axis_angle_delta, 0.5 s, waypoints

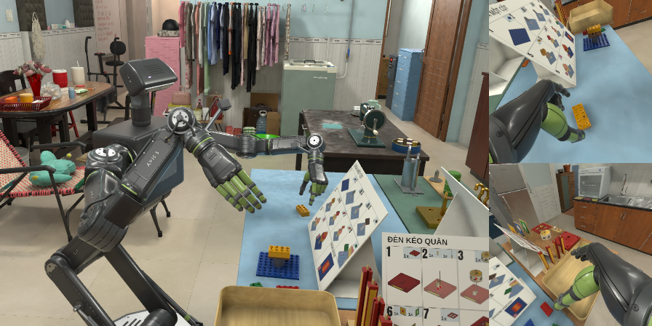R 528 -294 353, 50 41 -76, 64 -77 1, 96, tips 15 -12 123, 21 106 124, 4 106 125, -13 107 122, -28 104 102. L 507 366 67, -24 -19 -95, -62 79 0, 54, tips 15 0 124, 16 -94 125, 6 -43 74, -10 -40 66, -21 -39 59. Base. Camera 850 -1145 739, -35 88 -33, 92 38 3

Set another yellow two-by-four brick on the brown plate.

right position: 0.0 0.0 0.0; thumb: 0.0 0.0 0.0
left position: -0.7 -0.5 -4.9; rotation: 0.08 0.73 -0.67 0.7; gripper: 5.4; thumb: 0.0 -0.1 0.0; index: 0.0 0.0 0.0; middle: 0.0 0.0 0.0; ring: 0.0 0.0 0.0; little: 0.0 0.0 0.0
base: 0.0 0.0 0.0
